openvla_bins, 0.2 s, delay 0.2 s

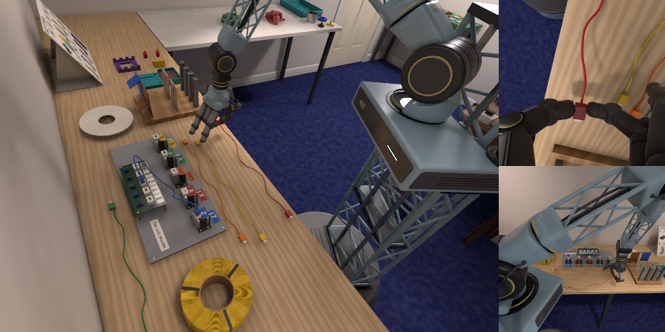R -126 -168 1102, -12 69 72, -68 47 -56, 14, tips 0 -21 157, 30 104 172, 0 16 160, -30 107 171. Base. Camera 762, 12 -68 -72

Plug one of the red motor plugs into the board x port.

112 136 92 129 121 120 0 128 127 128 128 127 128 128 129 129 128 129 127 128 128 128
